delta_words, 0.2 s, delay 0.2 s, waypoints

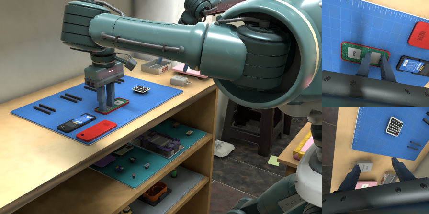R 42 368 1149, -31 92 23, -95 -33 1, 76. L -153 436 972, 0 100 0, -58 0 -82, 24. Base. Camera 458, 0 41 91, 100 -1 0

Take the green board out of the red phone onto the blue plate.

R right 0 tipaway 0 L up 2 tipleft 1 close 6 B499500500
